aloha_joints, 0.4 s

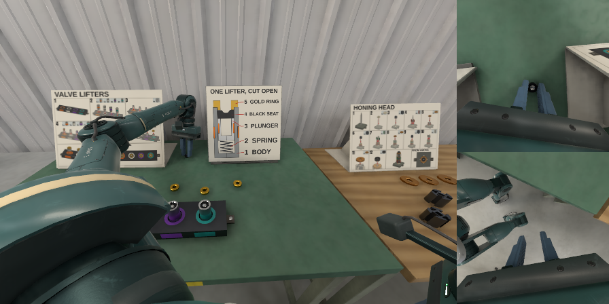R joints 96 37 -82 134 -78 95 17, 289 -100 66, 0 1 -100, 99 -17 0, 30. L joints 77 76 -71 69 -91 110 -162, 385 563 20, -24 -11 -96, -42 91 1, 19. Torso joints 286. Base. Head 42 33. Camera 96 59 384, 62 56 -54, 67 -74 0
[1.344, 1.328, -1.238, 1.206, -1.584, 1.915, -2.823, 0.17, 1.678, 0.647, -1.424, 2.330, -1.367, 1.655, 0.299, 0.27, 0.286, 0.000, 0.000, 0.000, 0.731, 0.576]

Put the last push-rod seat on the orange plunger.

[1.361, 1.350, -1.223, 1.253, -1.574, 1.948, -2.795, 0.00, 1.678, 0.647, -1.424, 2.332, -1.367, 1.655, 0.299, 0.27, 0.286, 0.000, 0.000, 0.000, 0.730, 0.576]
